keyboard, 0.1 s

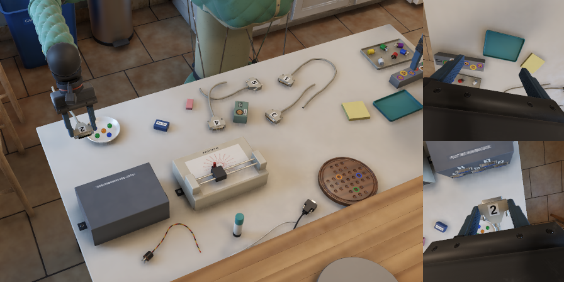R -304 1112 997, 15 94 -31, -89 0 -45, 54. L 752 1082 1313, 0 100 0, -89 0 -46, 110. Camera 1283, 4 75 66, 100 -5 0

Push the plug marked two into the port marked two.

R> a6 f18 s9 x10
